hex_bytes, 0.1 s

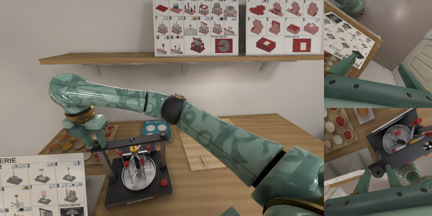R -240 328 259, 0 100 0, 100 0 -5, 40. L -722 191 45, 0 100 0, -91 0 -43, 110. Base. Head -25 34. Camera 1543, 0 55 83, 100 0 0

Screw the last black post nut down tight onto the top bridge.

7FE8068047FD809565A3A800800800800800800000800800800800800
